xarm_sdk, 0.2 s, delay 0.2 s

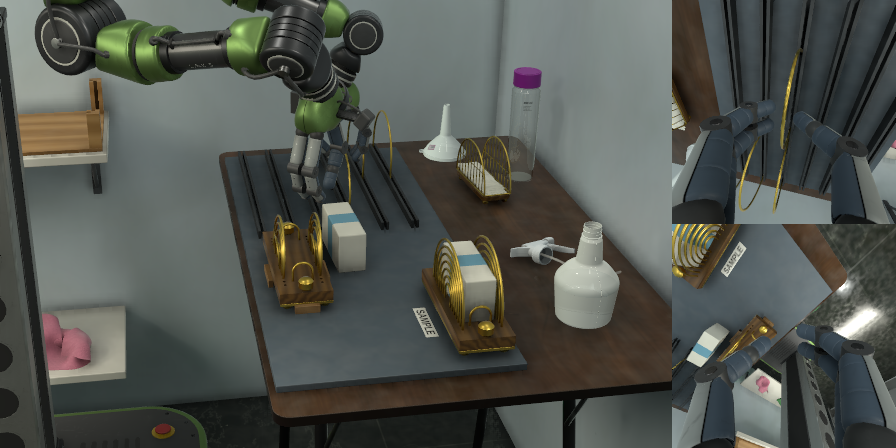R 404 -374 263, 0 0 -100, -64 -77 0, 28, tips 0 -23 145, 12 22 146, -12 22 146. L 525 109 114, 17 0 -99, -99 -1 -17, 20, tips 0 19 146, 12 -18 146, -12 -18 147. Base. Camera 180 -1815 888, 15 89 -43, 99 -17 1
right.set_servo_cartesian([404.5, -374.0, 263.1, 179.7, -0.1, -39.8])
right.set_gripper_position(189)
right.move_thumb(0.0, -23.0, 145.0)
right.move_index(11.5, 21.8, 146.1)
right.move_middle(-11.5, 22.4, 146.4)
left.set_servo_cartesian([525.4, 108.7, 114.1, -170.1, -0.1, -89.6])
left.set_gripper_position(134)
left.move_thumb(0.0, 19.1, 145.6)
left.move_index(11.5, -17.7, 146.5)
left.move_middle(-11.5, -18.0, 146.6)
base.move(0.0, 0.0, 0.0)

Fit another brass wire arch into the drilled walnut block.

right.set_servo_cartesian([404.5, -373.9, 263.1, 179.7, -0.1, -39.8])
right.move_thumb(0.0, -23.6, 144.9)
right.move_index(11.5, 21.7, 146.1)
right.move_middle(-11.5, 23.0, 146.3)
left.set_servo_cartesian([525.0, 112.3, 114.4, -170.1, -0.1, -89.6])
left.set_gripper_position(49)
left.move_thumb(0.0, 12.0, 145.6)
left.move_index(11.5, -10.7, 146.5)
left.move_middle(-11.5, -11.1, 146.6)
base.move(0.0, 0.1, 0.0)
